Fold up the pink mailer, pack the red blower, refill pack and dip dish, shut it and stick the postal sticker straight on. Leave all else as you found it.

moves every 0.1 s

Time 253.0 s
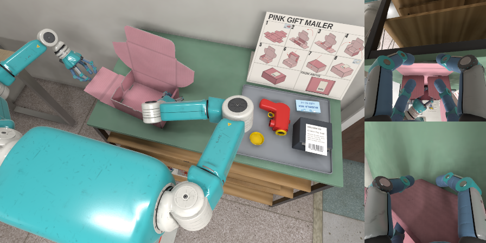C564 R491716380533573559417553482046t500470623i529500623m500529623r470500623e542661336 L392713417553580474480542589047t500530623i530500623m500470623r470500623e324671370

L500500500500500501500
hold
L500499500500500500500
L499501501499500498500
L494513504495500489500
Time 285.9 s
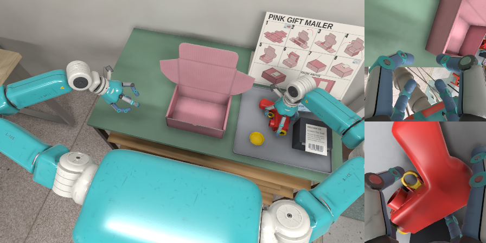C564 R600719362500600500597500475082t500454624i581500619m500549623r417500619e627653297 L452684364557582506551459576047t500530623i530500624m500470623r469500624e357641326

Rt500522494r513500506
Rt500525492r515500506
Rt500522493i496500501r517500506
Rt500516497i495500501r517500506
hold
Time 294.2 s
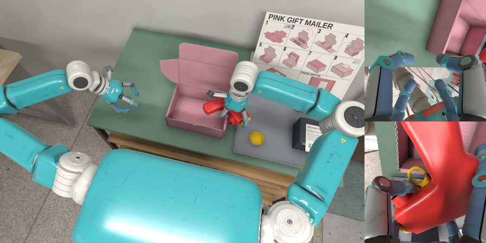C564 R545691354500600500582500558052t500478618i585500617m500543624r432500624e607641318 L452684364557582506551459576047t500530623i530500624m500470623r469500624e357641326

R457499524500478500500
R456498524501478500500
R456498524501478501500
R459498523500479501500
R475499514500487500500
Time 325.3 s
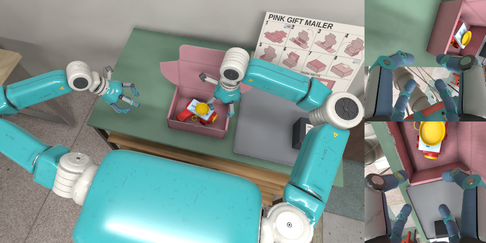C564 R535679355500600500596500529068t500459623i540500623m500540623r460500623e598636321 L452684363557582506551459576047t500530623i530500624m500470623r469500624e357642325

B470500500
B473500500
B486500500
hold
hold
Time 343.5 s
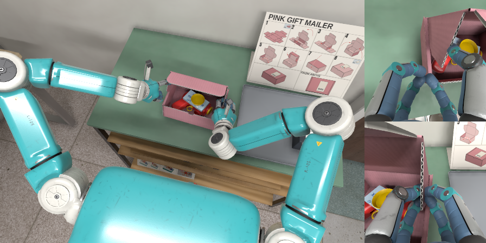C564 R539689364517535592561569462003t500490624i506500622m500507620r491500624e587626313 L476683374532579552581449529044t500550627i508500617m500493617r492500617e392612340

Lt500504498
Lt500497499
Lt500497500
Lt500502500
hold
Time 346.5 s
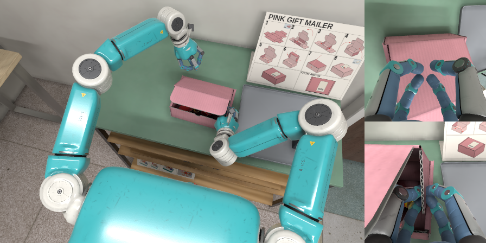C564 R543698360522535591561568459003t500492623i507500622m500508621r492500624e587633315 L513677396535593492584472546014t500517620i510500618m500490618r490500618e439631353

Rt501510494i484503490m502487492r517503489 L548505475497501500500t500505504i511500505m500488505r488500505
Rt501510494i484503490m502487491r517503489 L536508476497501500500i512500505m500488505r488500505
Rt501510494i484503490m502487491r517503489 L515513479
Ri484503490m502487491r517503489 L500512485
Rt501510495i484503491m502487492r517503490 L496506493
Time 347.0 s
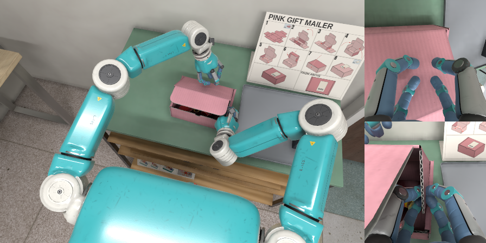C564 R543698360522535591561567459003t500492623i507500622m500508621r492500624e587633315 L528682384535593488585474545029t500522624i521500623m500479623r479500623e448634351

R500500499t501510495i484503490m502487491r517503490
Rt501510495i484503490m502487491r517503490
Rt501510495i484503490m502487491r517503490
Rt500505497i491502495m501492495r510502495 L499499498
Rt500501500i499500500m500499500r501500500 L498499494500499500500
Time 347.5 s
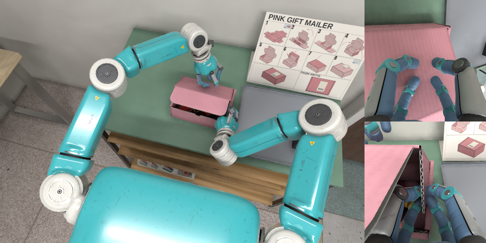C564 R544698360522536591561568459004t500491624i507500622m500508621r492500624e587633315 L527683383535593488585474546030t500522624i521500623m500479623r479500623e447633351

Rt500499500i501500500m500501500r499500500 L497499492
Rt500497500i503500500m500503500r497500500
Rt500496499i504500499m500504499r496500499 L499499498
Rt500493499i507500500m500509501r490500499
R498495492t500488499i513500500m500515502r486500498
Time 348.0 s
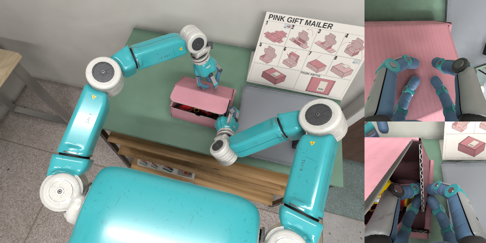C564 R544698360522536591561567458016t500485623i513500622m500514621r485500624e587633315 L527683382535593488585474546030t500522624i521500623m500479623r479500623e445633352

R495489476t500491500i510500501m500511502r489500499e491488501
R503485468494504497500t500495500m500505502r495500500e488474497 Lm500499500
R523486473483512491500m500500501e499467489
R534486483474513488500
R530482490468505492500e532468468
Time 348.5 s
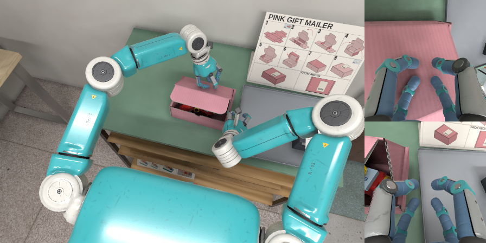C564 R551693348537552577561549437031t500478623i521500623m500522623r478500623e588619310 L527683382535593488585474546029t500522624i521500623m500479623r479500623e445632352

R519478493465495498500e539472460
R511476495464488502500 Lm500498501
R500478490465484507500
R486484477467483512500
R476490464469482515500
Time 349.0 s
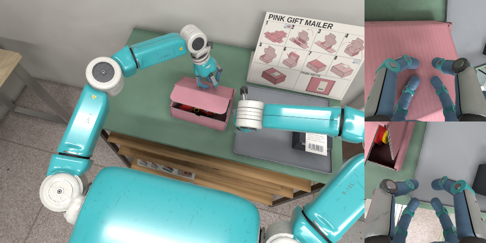C564 R552683339515594531576509436030t500478623i521500623m500521623r478500623e604609292 L527683382535593488585474546030t500522624i521500623m500479623r479500623e445632352

R469496456471482517500 Lm500497501
R462498459473484516500
R453498470477487514500e486509521 L500499499
R446497486483490509500e470505531
R442495503489495504500e457502536
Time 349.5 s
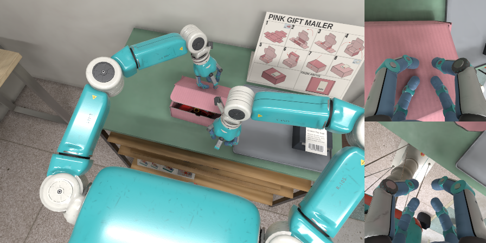C564 R527681324489599491588506453030t500478623i521500623m500521623r478500623e600613298 L527683382535593488585474546030t500522624i521500623m500479623r479500623e445632352

R441494514494498501500e449502535
R441495518496498500500e446503530
R453496514
R475497506
R495498500500500501500
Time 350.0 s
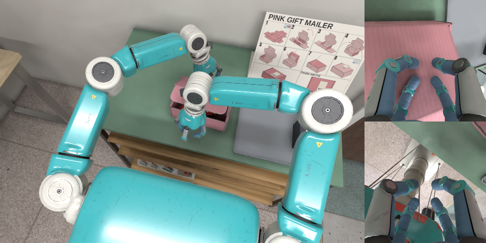C564 R505679331489598486589504455030t500478623i521500623m500521623r478500623e576614311 L527683382535593488585474546030t500522624i521500623m500479623r479500623e445632352

hold
hold
hold
R505492515
R509488528500501500500
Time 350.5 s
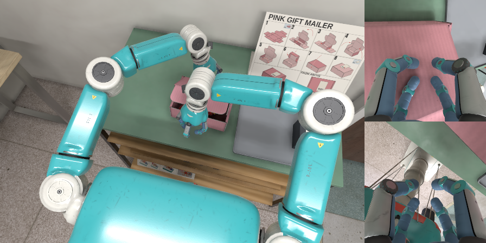C564 R507678335488598486589505455030t500478623i521500623m500521623r478500623e577614311 L527683382535593488585474546030t500522624i521500623m500478623r479500623e445632352

R507498521
R502511507
R500516500 Lm500498500
R500517499501500499500
R501521502505500498500
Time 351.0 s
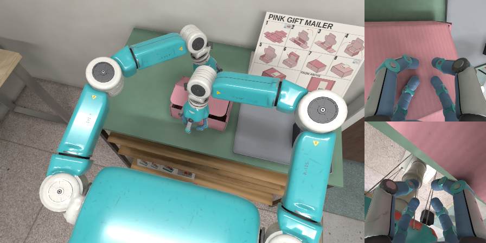C564 R508685339489599487589504454030t500478623i521500623m500521623r478500623e577618313 L527683382535593488585474546030t500522624i521500623m500478623r479500623e445632352

R502523505509500497500
R502520507510500497500
R503515508509500497500i503500501
R503512509509500498500i504500501
R504512511509500497500 Lm500497501
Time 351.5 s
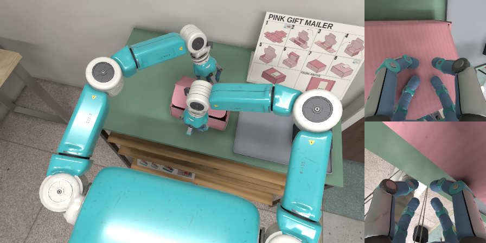C564 R509695343494600505589507455030t500478623i519500622m500521623r478500623e575619314 L527683382535593488585474546029t500522624i521500623m500480622r479500623e445632352

R505512515512500496500i505500501
R507512521516500495500i506500501e490492499 Lm500495501
R509508526516500495500i507500502e491493499
R509502527513500496500i508500502
R506499518508500497500i508500502 Lm500494502
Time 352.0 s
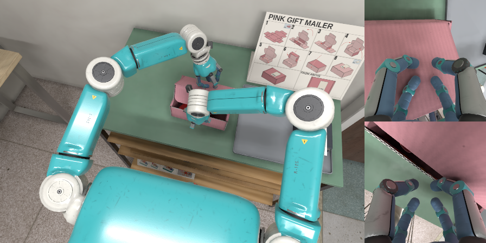C564 R514700356502596529590511458030t500478623i520500623m500521623r478500623e571617314 L527683382535593488585474546029t500522624i521500623m500480622r479500623e445632352

Ri508500502
Lm500494502
Lm500494502
R500498500i506500501
R500498501503499499500i506500501 L499502496m500494502
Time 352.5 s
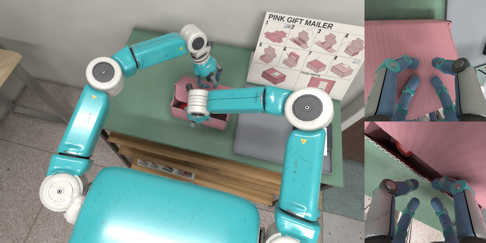C564 R514700357503595531590510458030t500478623i522500623m500521623r478500623e571616314 L527683382535593488585474546030t500522624i521500623m500479623r479500623e445632352

R501498502506499499500 L498506493m500494502
R500498500507499498500 L497507493
R500498498508500497500 L498507493m500493502e494499501
R499498497508500497500 L498507493e495499501
R499498496507500498500i505500501 L499508493e496501501
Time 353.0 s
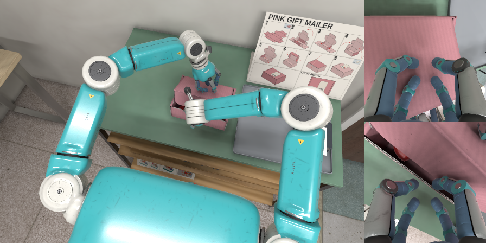C564 R514699356507590543591512461030t500478623i522500623m500521623r478500623e568613313 L526687379535593489585474546028t500522624i521500623m500480623r479500623e442632352

R499499496507500498500 L499509494m500492502
R499498496506500498500 L499508494m500491502
R500498498504500499500
Lm500491503
Lm500491503
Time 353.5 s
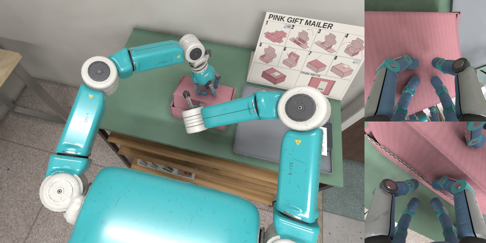C564 R513699355508586550592513462030t500478623i522500623m500521623r478500623e566612313 L526689378535593488585474546029t500522624i521500623m500479622r479500623e441633353

Ri504500501
R501496497 L499502498m500491503
R505488483500501499500 L499506497m500490503
R511478469i503500501e511477485 L498510495
R526472466i498500500e527473476 L498511495
R541471471500502501500i497500499e543475469 L498512496
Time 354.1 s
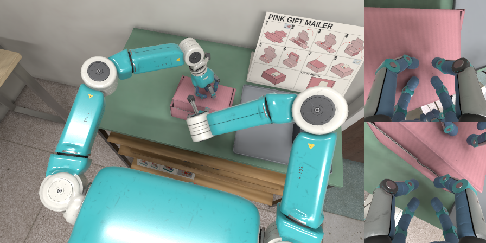C564 R519691345509586550591513461030t500478623i525500624m500521623r478500623e572604306 L525692376535593488585474546032t500522624i521500623m500477623r479500623e441634353

R550473477500509505500i496500499 L499513496m500493502
R550475482501518509500 L498511497
R543482488501527513500 L498510497m500495502
R534489495501533516500e531501477 L499508498
R531492499502536518500e525502479 L500507499m500496502
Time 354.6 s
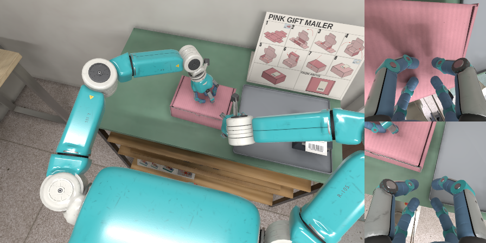C564 R543681337510587548566530431030t500478623i522500623m500521623r478500623e597599290 L525698375535593488585474546033t500522624i521500623m500475624r479500623e440636354

R530492499503537518500 L500505500m500497501
R531492498502537518500 L499504499m500498501
R530492498502536518500 L499504499
R530492499502536518500e521506476 L500504500m500498501
R531492499502536518500 L501504500m500498501
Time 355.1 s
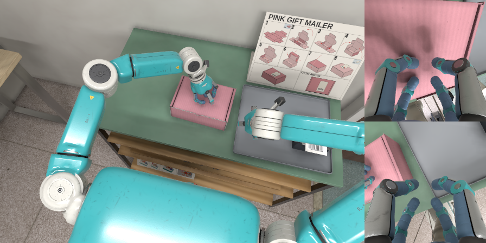C564 R560677337512589543494544410030t500478623i522500623m500521623r478500623e611603277 L525700375535593488585474546032t500522624i521500623m500477623r479500623e440637354

R531491500503536518500
R529492500502534517500 Lm500498501
R518495500501521510500
R506498500 Lm500499501
Lm500499502
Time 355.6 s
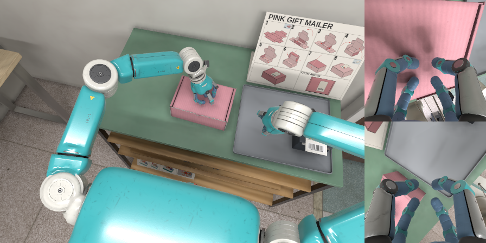C564 R572675336510591541445540426030t500478623i522500623m500521623r478500623e618607268 L525700375535593488585474546032t500522624i521500623m500477623r479500623e440637354

Li501500501
R500499500500500500500 L499501502m500499502
L492489508500500500500i502500501m500499502
L483476517501499502500m500499501
L473473525502500504500i501500500m500501499
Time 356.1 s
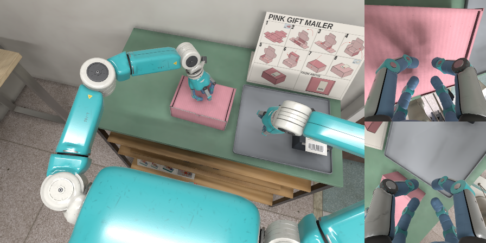C564 R572675337510591541446539426030t500478623i522500623m500521623r478500623e618607268 L521696379533594489585475547032t500522624i522500624m500476625r479500623e438635354

L465480530502500505500
L462487533502500506500i499500500
L465489532502500506500
L479492519
L492496505
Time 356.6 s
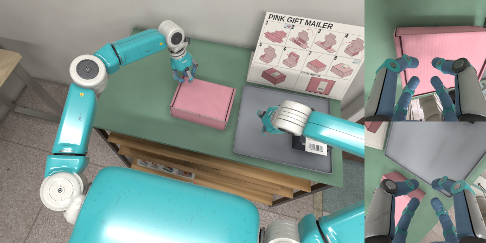C564 R572675337510591541446540426030t500478623i522500623m500521623r478500623e618607268 L504689394525596491587482546031t500522624i522500624m500478624r479500623e433633354

hold
L500499499
hold
hold
R498500499500499500500
R497501499499497500500
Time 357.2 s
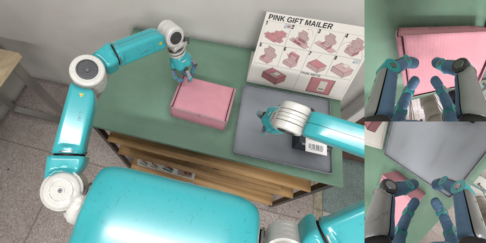C564 R571675337510591541446539426030t500478623i522500623m500521623r478500623e618607269 L503689394525597492587482546031t500522624i522500624m500478623r479500623e432633355

R495502500499496500500
R494503500499495501500
R492505499499493501500e503508506
R490506499498491501500e505511507
R489507500498490502500e503511508
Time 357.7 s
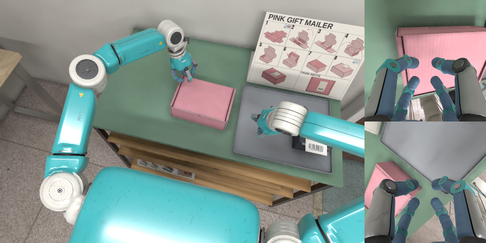C564 R568678337505592539455537419030t500478623i522500623m500521623r478500623e619609271 L503689394525597492587482546031t500522624i522500624m500478623r479500623e432633354

R488507500498489502500e504512508
R486507499498488502500e505514508
R485508499498487503500e505516509
R484509499499486504500e505519509
R483509498499485504500e506519508
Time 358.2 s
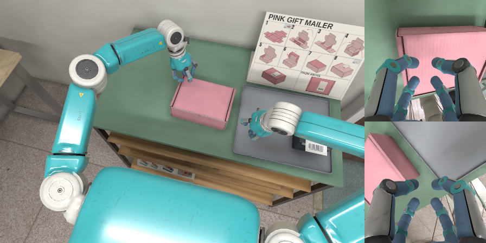C564 R559684337490593535476531408030t500478623i522500623m500521623r478500623e621617276 L503689394525597492587482546031t500522624i522500624m500478623r479500623e432633354

R483509497500485505500e505522508
R483508498500484506500e507523506
R483507497501484506500e507526506
R482506497502484507500e507528505
R482506497503483508500e507530503
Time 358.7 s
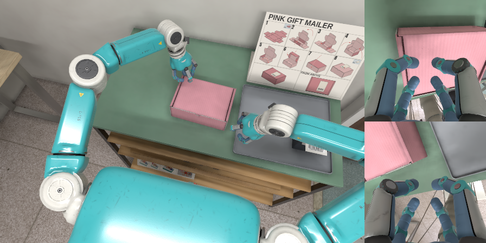C564 R550688336472591530498531405030t500478623i522500623m500521623r478500623e624630280 L503689394525597492587482546031t500522624i522500624m500478623r479500623e432633355

R484505498504484508500e508533501
R486503498505485508500e508534499
R488501498507485509500e507533496
R490500498508486510500e507534492
R493499499509487510500e505534491
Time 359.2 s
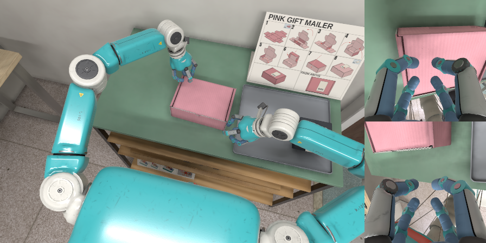C564 R542690335447580528521544413030t500478623i522500623m500521623r478500623e628648279 L503689394525597492587482546031t500522624i522500624m500478623r479500623e432633354

R495499500510489510500e505537488
R499497500511491510500e504536485
R503497500512492509500e504535482
R507497502513493508500e503533480
R511496502514495508500e502533476
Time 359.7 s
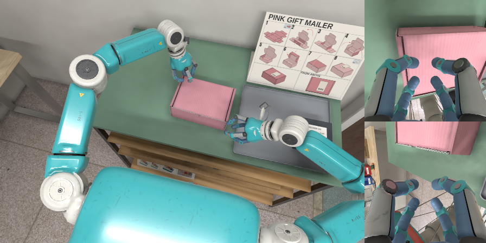C564 R543689336430563534525566429030t500478623i522500623m500521623r478500623e630667270 L503689394525597492587482546031t500522624i522500624m500478623r479500623e432633354

R515497501515497507500e501532472
R519498501515499505500e500530470
R523498501515501504500e498527469
R526499500515503502500e498525466
R530501498515504501500e496522464
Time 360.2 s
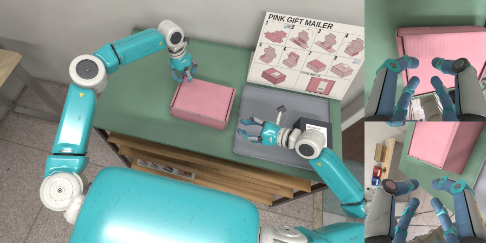C564 R553688337426547548519583448030t500478623i522500623m500521623r478500623e630683253 L503689394525597492587482546031t500522624i522500624m500478623r479500623e432633355

R533501497515505499500e495519463
R535502495514506498500e494517462
R536503493513507496500e493514463
R538504491512508494500e492511462
R538504489512508493500e492507463
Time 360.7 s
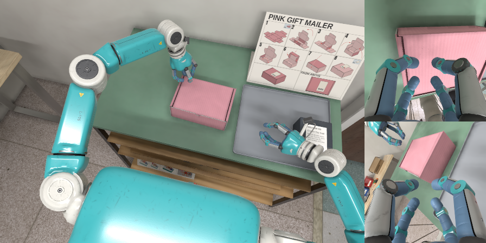C564 R575690334436536568521593470030t500478623i522500623m500521623r478500623e627691233 L503689394525597492587482546031t500522624i522500624m500478623r479500623e432633355

R538504487511508492500e491504463
R538504485509508491500
R537503483508508490500
R536504482507508490500e490498468
R533503481505507489500e492494470
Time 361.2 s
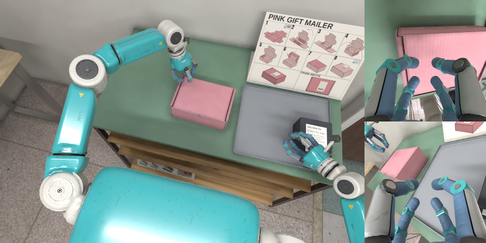C564 R594693327452533581532593481030t500478623i522500623m500521623r478500623e622692213 L503689394525597492587482546031t500522624i522500624m500478623r479500623e433633355

R531502481504507489500e491493472
R529500481504507489500e490494474
R527500481504506489500e491493477
R525500482503505490500e491494479
R522499483502504491500e492492482
